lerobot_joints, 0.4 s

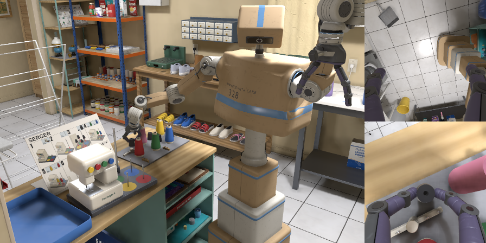R joints 10 48 8 59 -52 -71 -133, 270 -701 63, -13 -47 -87, -96 27 0, 23, tips 0 -19 145, 0 20 146. L joints 168 13 145 70 56 94 -71, 328 460 614, 0 0 -100, 0 -100 0, 126, tips 0 75 146, 0 -74 147. Torso joints 607. Base. Camera 1229 897 906, -60 -71 -37, -76 65 -2
{"right_j1.pos": 10.3, "right_j2.pos": 47.8, "right_j3.pos": 7.7, "right_j4.pos": 58.9, "right_j5.pos": -52.3, "right_j6.pos": -70.9, "right_j7.pos": -133.3, "right_grip.pos": 18, "right_thumb_x.pos": 0.0, "right_thumb_y.pos": -19.3, "right_thumb_z.pos": 144.6, "right_index_x.pos": 0.0, "right_index_y.pos": 20.1, "right_index_z.pos": 145.9, "left_j1.pos": 168.0, "left_j2.pos": 13.3, "left_j3.pos": 144.7, "left_j4.pos": 70.0, "left_j5.pos": 56.3, "left_j6.pos": 94.2, "left_j7.pos": -71.1, "left_grip.pos": 100, "left_thumb_x.pos": 0.0, "left_thumb_y.pos": 74.6, "left_thumb_z.pos": 146.0, "left_index_x.pos": 0.0, "left_index_y.pos": -74.1, "left_index_z.pos": 146.5, "t1.pos": 607.0, "forward.pos": 0.0, "left.pos": 0.0, "turn_left.pos": 0.0}

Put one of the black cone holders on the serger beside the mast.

{"right_j1.pos": 12.6, "right_j2.pos": 39.1, "right_j3.pos": 20.9, "right_j4.pos": 75.8, "right_j5.pos": -73.2, "right_j6.pos": -85.9, "right_j7.pos": -134.5, "right_grip.pos": 7, "right_thumb_x.pos": 0.0, "right_thumb_y.pos": 8.7, "right_thumb_z.pos": 130.3, "right_index_x.pos": 0.0, "right_index_y.pos": -22.0, "right_index_z.pos": 120.6, "left_j1.pos": 168.0, "left_j2.pos": 13.4, "left_j3.pos": 144.8, "left_j4.pos": 69.9, "left_j5.pos": 56.2, "left_j6.pos": 94.2, "left_j7.pos": -71.1, "left_grip.pos": 100, "left_thumb_x.pos": 0.0, "left_thumb_y.pos": 74.6, "left_thumb_z.pos": 146.0, "left_index_x.pos": 0.0, "left_index_y.pos": -74.1, "left_index_z.pos": 146.5, "t1.pos": 606.9, "forward.pos": 0.0, "left.pos": 0.0, "turn_left.pos": 0.0}
